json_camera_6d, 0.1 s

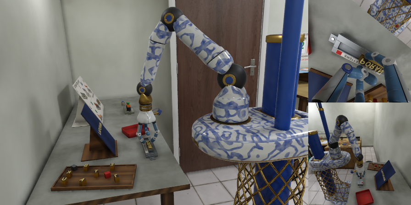R -33 178 1147, 4 97 26, 24 24 -94, 36, tips 0 28 103, 22 12 147, -22 13 147. Base. Camera 523, -5 -96 -27
{"arm": {"position": [-0.033, 0.178, 1.147], "rotation": [0.970, -0.102, 0.220, 0.239, 0.239, -0.941], "gripper": 0.036, "thumb": [0.000, 0.028, 0.103], "index": [0.022, 0.012, 0.147], "middle": [-0.022, 0.013, 0.147]}, "base": [0.000, 0.000, 0.000]}

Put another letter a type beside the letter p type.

{"arm": {"position": [-0.043, 0.158, 1.129], "rotation": [0.986, -0.088, 0.143, 0.160, 0.247, -0.956], "gripper": 0.036, "thumb": [0.000, 0.029, 0.102], "index": [0.021, 0.012, 0.147], "middle": [-0.021, 0.013, 0.147]}, "base": [0.000, 0.000, 0.000]}
